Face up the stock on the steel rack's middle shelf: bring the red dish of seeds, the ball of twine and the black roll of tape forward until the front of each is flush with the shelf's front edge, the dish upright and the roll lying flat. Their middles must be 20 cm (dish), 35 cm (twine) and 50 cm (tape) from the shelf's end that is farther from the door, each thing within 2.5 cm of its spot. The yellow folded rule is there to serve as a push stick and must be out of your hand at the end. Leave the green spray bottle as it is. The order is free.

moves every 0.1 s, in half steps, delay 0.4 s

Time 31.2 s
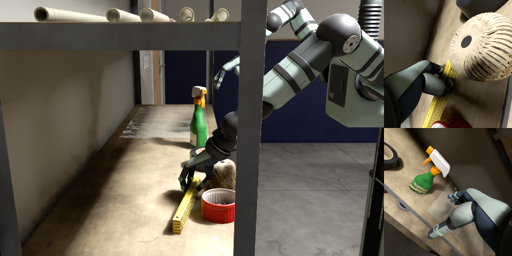C515 R533550589501600500400501497081t513490603i518589604m503590605r489590602e599478638 L506598462497599486588496453023t514464598i518426608m502431606r491435602e581501454

Li500499500m500502500r499502500
hold
hold
L503490500t504513501i500508500m500499500r500494500
L504480501t504517501i500506500m500495500r500490500
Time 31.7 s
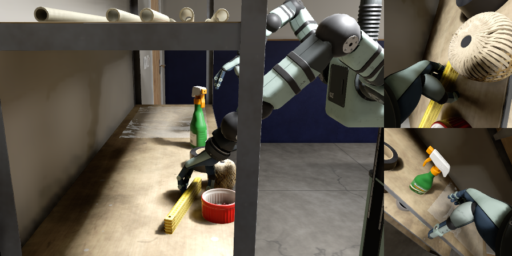C515 R533550589501600500400501497081t513490603i518589604m503590605r489590602e599478638 L506598462497599486588496453053t508485603i518414605m503424605r490429602e581501454

L504466501t504518501i500500499m500492500r500488500
L507456501500498503500t502514499i500493499m500490500r500489500e520480494
L518444502500494506500t501510498m500490500r500491500
L533438502501490507500i500496500
L552438502501486513500i500497500r500497500
L569444502503482517500
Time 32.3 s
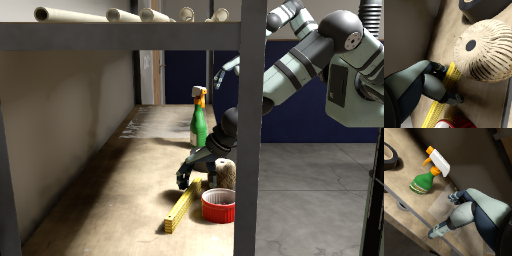C515 R533550589501600500400501497081t513490603i518589604m503590605r489590602e599478638 L506593462496599486588497453072t512503605i518418605m503418605r489418602e584497454

L583452502503478517500
L592460502503478517500
L596470503501482516500
L596480506500486511500e571460512
L588488506500488508500e529432569
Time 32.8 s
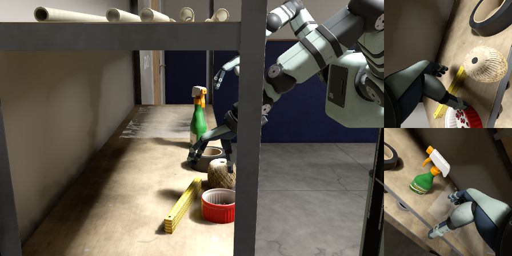C515 R533550589501600500400501497081t513490603i518589604m503590605r489590602e599478638 L518578463487598487593508464081t513510603i518412604m503410605r489410602e603485448

L575490505501490507500e499428596
L552490505501492504500e491454573
L534494503501496504500e493478544
L518498499500498503500e494492520
hold
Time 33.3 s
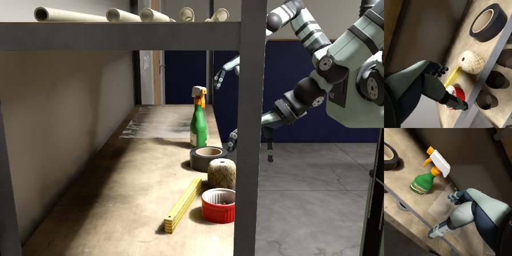C515 R534550588501600500400501497081t513490603i518589604m503590605r489590602e598478638 L542572463477596485596520479081t513510603i518412605m503410605r489410602e617472457

hold
hold
L503498503
hold
hold
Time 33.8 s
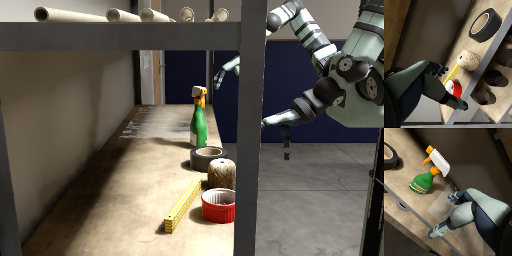C515 R533550589501600500400501497081t513490603i518589604m503590605r489590602e599478638 L548571463475596485596522482081t513510603i518412605m503410605r489410602e617469463

hold
hold
hold
hold
hold
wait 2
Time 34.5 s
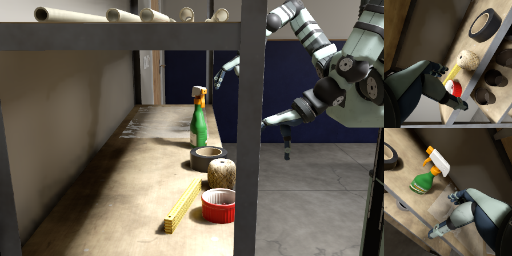C515 R533550589501600500400501497081t513490603i518589604m503590605r489590602e599478638 L548571463475596485596522482081t513510603i518412605m503410605r489410602e617469463

hold
hold
hold
hold
hold
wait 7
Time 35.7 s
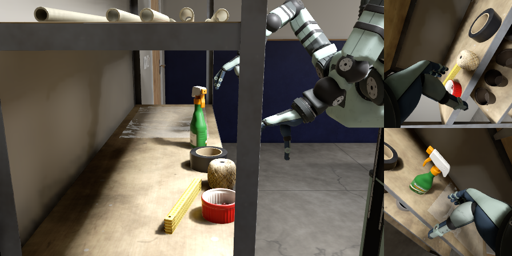C515 R533550589501600500400501497081t513490603i518589604m503590605r489590602e599478638 L548571463475596485596522482081t513510603i518412605m503410605r489410602e617469463

hold
hold
hold
hold
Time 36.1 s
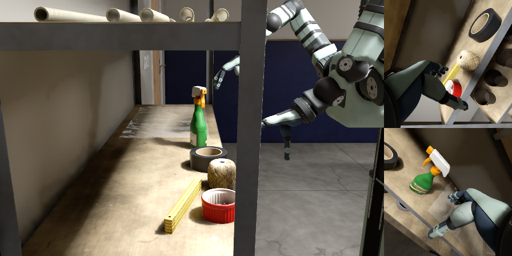C515 R533550589501600500400501497081t513490603i518589604m503590605r489590602e599478638 L548571463475596485596522482081t513510603i518412605m503410605r489410602e617469463

hold
hold
hold
hold
hold
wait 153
done
